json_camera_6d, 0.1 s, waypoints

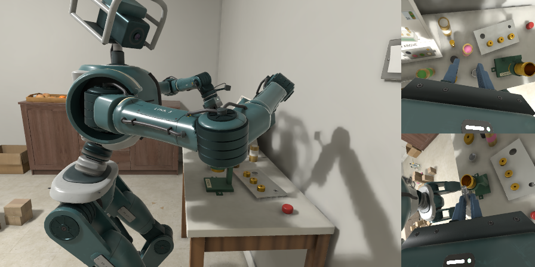R 121 2 779, -40 58 71, 90 39 19, 12. L 99 -44 1071, 43 90 9, -29 23 -93, 40. Base. Camera 1208, 4 -96 -26
{"right": {"position": [0.121, 0.002, 0.779], "rotation": [0.166, -0.718, 0.676, 0.902, 0.388, 0.190], "gripper": 0.012}, "left": {"position": [0.099, -0.044, 1.071], "rotation": [0.855, -0.378, -0.355, -0.285, 0.228, -0.931], "gripper": 0.040}, "base": [0.000, 0.000, 0.000]}

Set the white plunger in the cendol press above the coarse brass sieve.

{"right": {"position": [0.105, -0.006, 0.793], "rotation": [0.100, -0.887, 0.451, 0.925, 0.250, 0.286], "gripper": 0.007}, "left": {"position": [0.099, -0.044, 1.070], "rotation": [0.855, -0.379, -0.355, -0.285, 0.229, -0.931], "gripper": 0.040}, "base": [0.000, -0.001, 0.000]}
